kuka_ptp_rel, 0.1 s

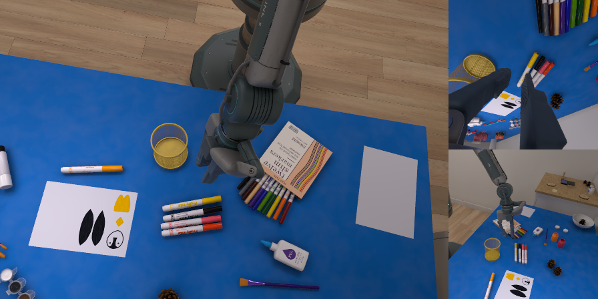R joints 7 53 88 -23 23 78, 712 -123 102, 28 -19 -94, 88 44 17, 24. Torso joints 224. Camera 915 -141 843, -34 5 -94, -13 99 10

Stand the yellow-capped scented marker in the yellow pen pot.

PTP_REL {A1 -0.61, A2 1.39, A3 -0.60, A4 -6.89, A5 -1.72, A6 9.56}
